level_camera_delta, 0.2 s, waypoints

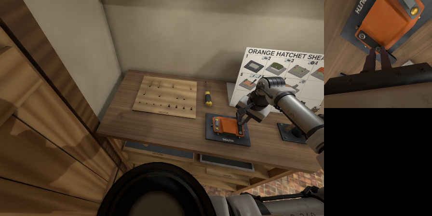R 372 579 367, 0 100 1, -68 -1 74, 13. Base. Camera 639, 0 79 61, 100 0 0

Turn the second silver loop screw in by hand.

R500507500500447499500 B500500500
